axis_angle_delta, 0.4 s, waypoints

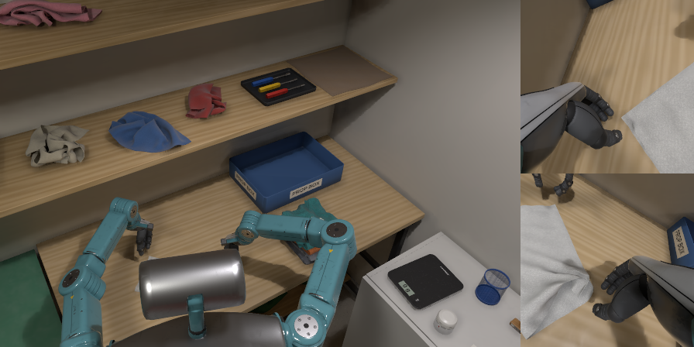R 532 -149 52, -32 13 -94, 94 14 -30, 29, tips 15 25 124, 21 69 125, 4 69 125. L 647 138 51, -33 8 -94, -88 35 33, 30, tips 16 -24 124, 21 -69 125, 4 -69 125. Base. Camera -462 19 1311, 74 -19 -65, -21 -98 4

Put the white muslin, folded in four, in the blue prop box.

right position: 0.0 -0.1 4.1; rotation: -0.13 -0.95 0.27 9.2; gripper: 2.9; thumb: 0.0 0.0 0.0; index: 0.0 0.0 0.0; middle: 0.0 0.0 0.0
left position: -0.8 0.0 3.9; rotation: -0.27 -0.91 0.31 8.6; gripper: 2.9; thumb: 0.0 0.0 0.0; index: 0.0 0.0 0.0; middle: 0.0 0.0 0.0
base: 0.0 0.0 0.0
